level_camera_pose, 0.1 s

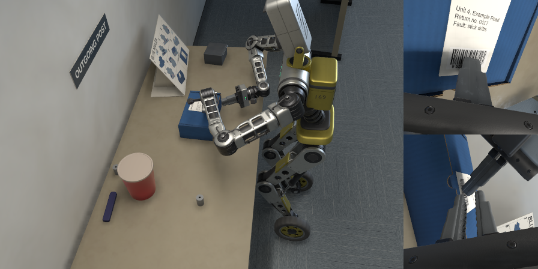R -5 1382 1481, -97 13 -23, -14 -99 3, 13. L -82 1396 1476, -3 84 55, 18 -53 83, 0. Base. Camera 1501, -6 73 68, 100 8 0
R499845620403513477486401503013 L479849619497584555518447583000 B500500500

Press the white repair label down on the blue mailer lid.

L480849619498584555518447583000
